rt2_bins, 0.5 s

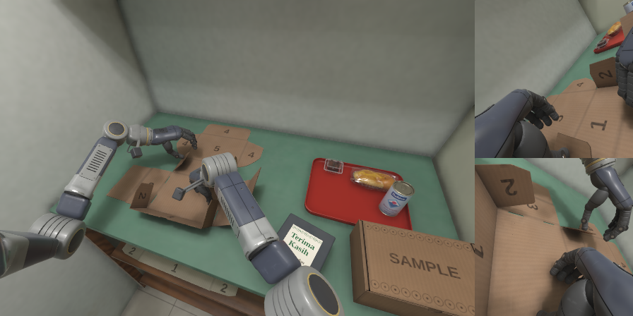R 513 177 836, 0 0 -100, 37 93 0, 55, tips 15 11 124, 21 81 125, 4 80 125, -12 82 122, -27 84 109. L 619 321 886, 33 -26 -91, -78 47 -41, 43, tips 15 -17 124, 21 -75 125, 4 -74 126, -12 -76 122, -28 -77 109. Base. Camera 216 -168 1411, 60 41 -69, 51 -86 -6

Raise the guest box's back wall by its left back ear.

0 128 128 128 128 128 128 118 128 128 128 128 128 128 128 128 128 128 128 128 128 128 128 120 161 135 163 157 20 188 128 123 128 128 134 128 128 135 128 128 134 128 128 134 128 128 128 128
